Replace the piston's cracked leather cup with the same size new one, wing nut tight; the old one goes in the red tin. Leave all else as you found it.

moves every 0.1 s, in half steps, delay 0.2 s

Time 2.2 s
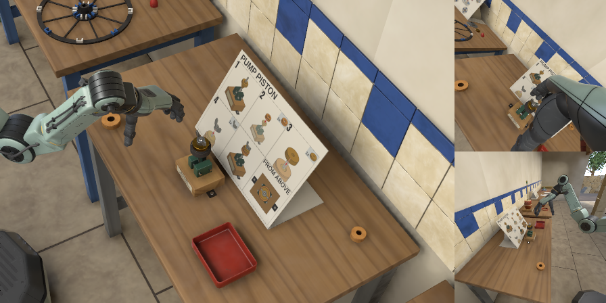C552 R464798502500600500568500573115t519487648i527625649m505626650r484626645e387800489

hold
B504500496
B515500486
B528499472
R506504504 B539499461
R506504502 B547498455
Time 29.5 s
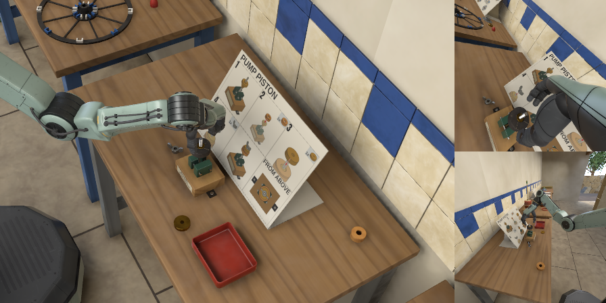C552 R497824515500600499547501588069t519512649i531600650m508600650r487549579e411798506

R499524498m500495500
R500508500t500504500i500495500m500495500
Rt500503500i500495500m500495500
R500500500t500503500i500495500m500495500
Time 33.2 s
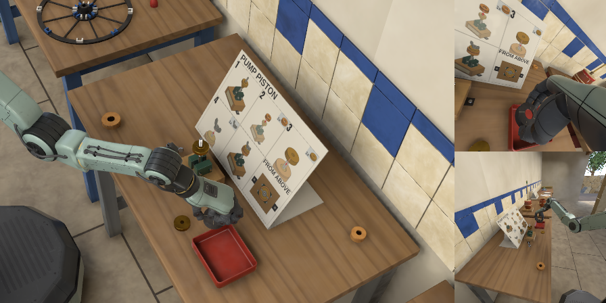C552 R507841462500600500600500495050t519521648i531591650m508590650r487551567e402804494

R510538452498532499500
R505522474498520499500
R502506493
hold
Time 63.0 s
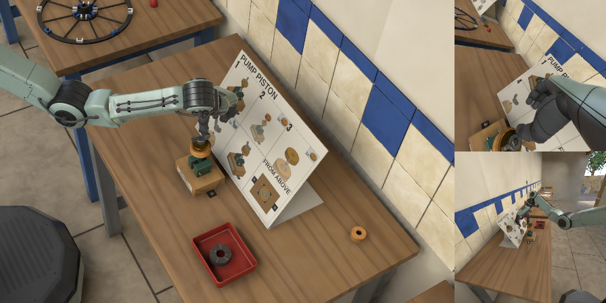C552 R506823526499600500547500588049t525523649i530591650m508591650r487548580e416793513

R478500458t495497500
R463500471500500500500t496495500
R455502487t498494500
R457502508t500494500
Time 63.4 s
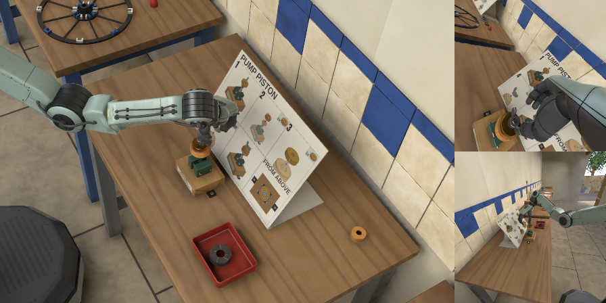C552 R504823518500600500547500588044t518527649i530591650m508591650r487548580e416792508

R463502525t502494500
R475500538t503496500
R491500544t505498500
R510500543
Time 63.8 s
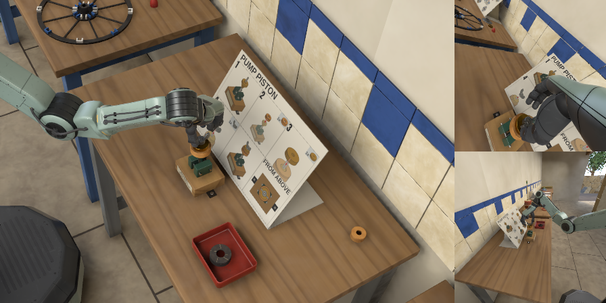C552 R496823520500600500547500588052t515520648i530591650m508591650r487548580e410800509

R525502537t505503500
R536500525t504505500
R543500507t502507500
R542500488t500507500
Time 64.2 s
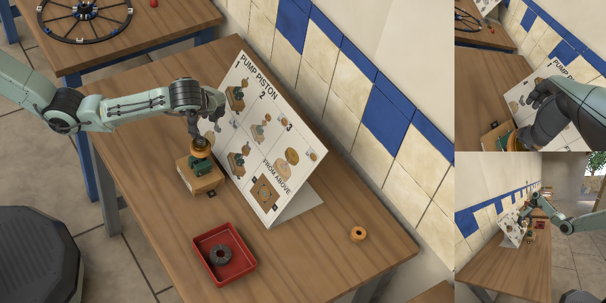C552 R498824528499600500547501588056t521516649i530591650m508591650r487548580e411800513

R536500472t497506500
R522500461t495505500
R504500453t493502500
R485500454t494499500
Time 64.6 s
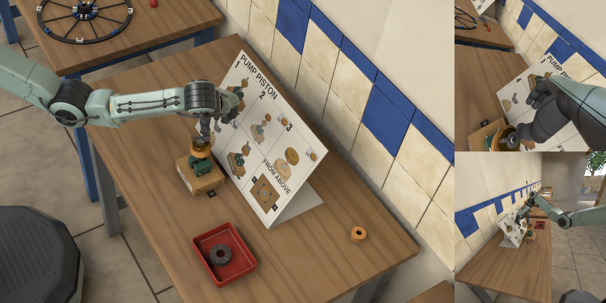C552 R506824525499600500547501588047t525524649i530591650m508591650r487548580e416792512

R470500465t495496500
R459502480t498495500
R454502498t500494500
R459502517t501494500
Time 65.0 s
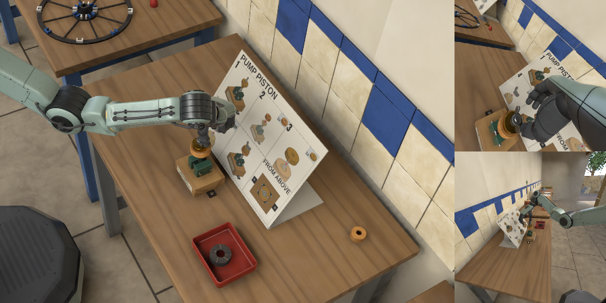C552 R503823517500600500547500588045t517526648i530591650m508591650r487548580e415793508

R470502533t502495500
R484500542t504497501
R502500545
R517500541t505502501
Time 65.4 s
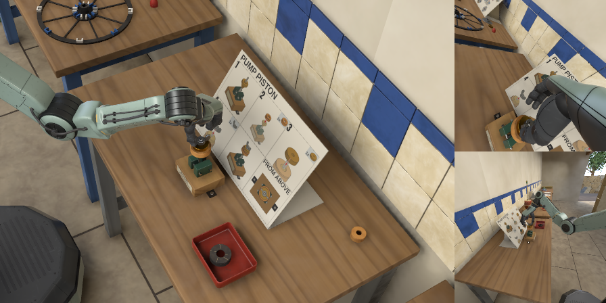C552 R495824521500600500547500588053t515519648i530591650m508591650r487548580e409801510

R533502530t505505500
R541500514t503507500
R545500496t501508499
R540500479t497507499
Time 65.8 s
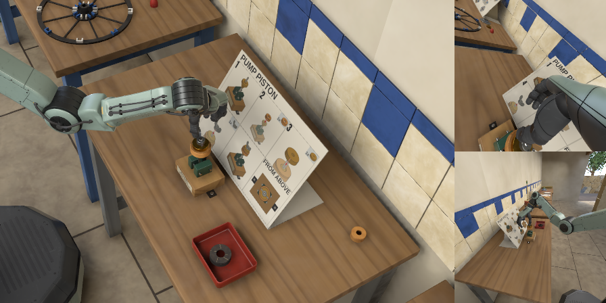C552 R500824529499600500547501588055t523516649i530591650m508591650r487548580e411800514

R527500463t496505499
R511500456t494503500
R494500454t494499500
R477502461t495497500
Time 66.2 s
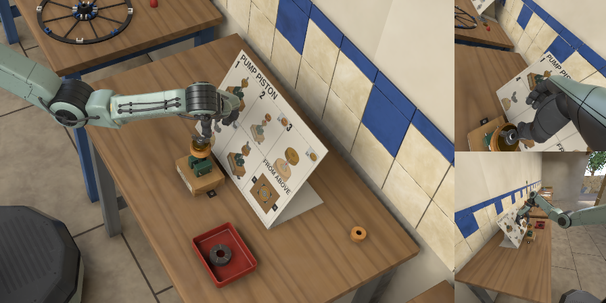C552 R507824524499600500547501588045t523526648i530591650m508591650r487548580e417791512

R462502473t497495500
R454502490t498494501
R455500510t500494501
R467500524t502495501
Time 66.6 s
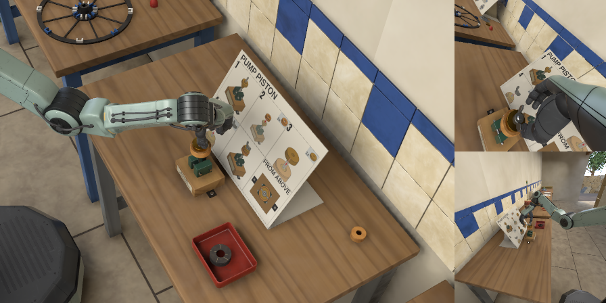C552 R501824517500600500547500588046t517526648i530591650m508591650r487548580e414794508

R485500527t504496500
R497500526
R500500523t505500500
R501500520t505503500
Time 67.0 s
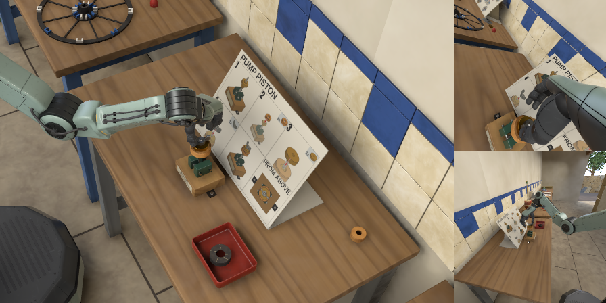C552 R496824521500600500547500588053t516518649i530591650m508591650r487548580e409801510

R506500521t505504500
R510500520t504505500
R514500519t503507500
R512500515t503509500
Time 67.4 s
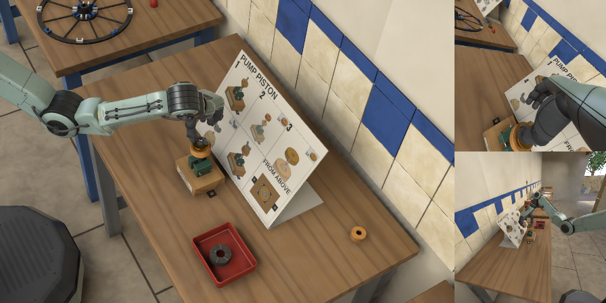C552 R496824525500600500547500588056t519516649i530591650m508591650r487548580e410801512

Rt502511499
Rt501514499
R505500509t500516499
Rt500517499
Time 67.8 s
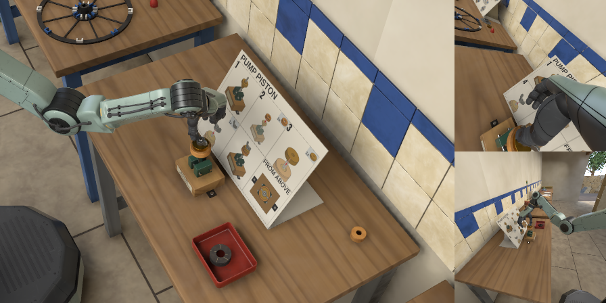C552 R498824526499600499547501588058t522513649i530591650m508591650r487548580e411800513

Rt499518498
R498500501t499519498
R489498491t499520498
R488488487t499518498
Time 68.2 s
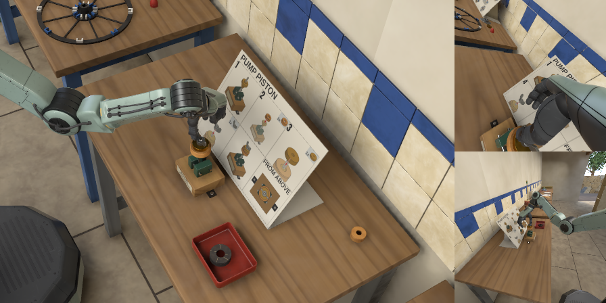C552 R498824526499600499547501588056t521516649i530591650m508591650r487548580e411800513

R490476486t499514498
R496460486t498509498
R502446485t498504499
R512440474t499496500
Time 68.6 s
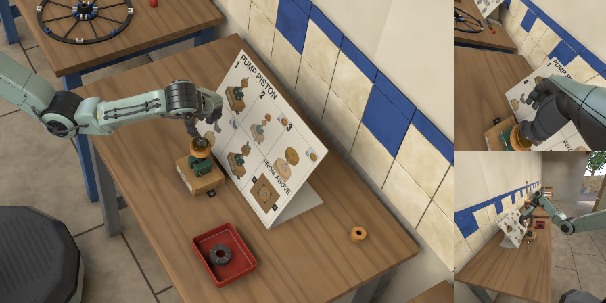C552 R495821524500600500547500588040t521532648i530591650m508591650r487548580e410801511

R519440457t500489502
R525438446t500489502
R525440441t500492501
R527438439
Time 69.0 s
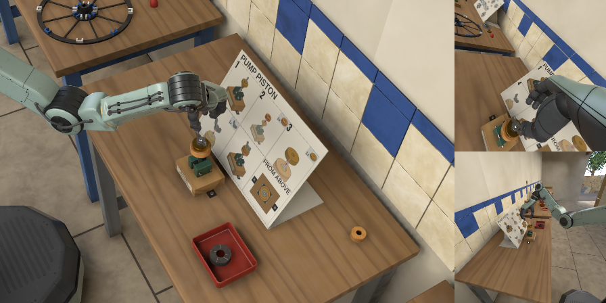C552 R498808517500600500547500588044t519527648i530591650m508591650r487548580e415793507

R525440441
R517456458
hold
R501498498
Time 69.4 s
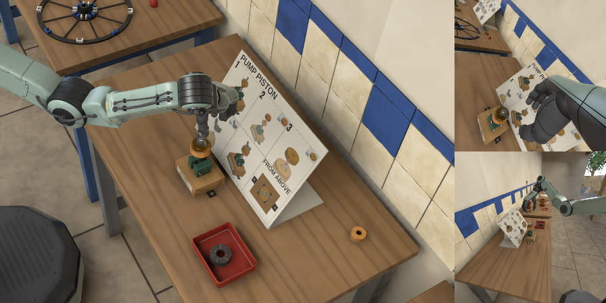C552 R504795503499600500547500588050t519522649i530591650m508591650r487548580e421777499

hold
hold
hold
hold
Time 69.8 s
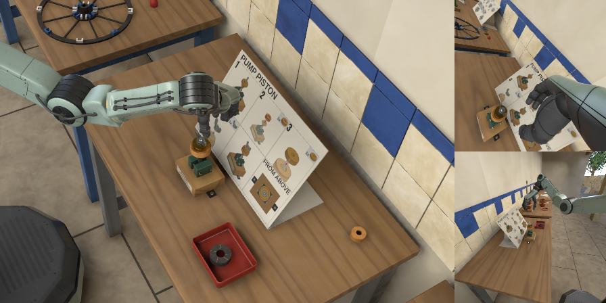C552 R504794503500600500547500588050t519522649i530591650m508591650r487548580e421774498

hold
hold
hold
hold
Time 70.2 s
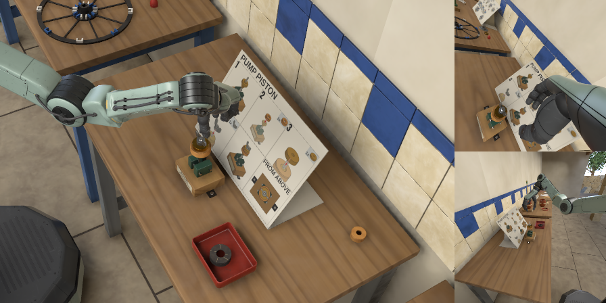C552 R504794502500600500547500588050t519522649i530591650m508591650r487548580e421774498

hold
hold
hold
hold
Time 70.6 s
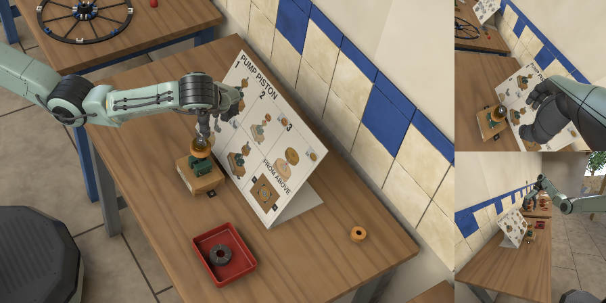C552 R504794502500600500547500588050t519522649i530591650m508591650r487548580e421774498

done
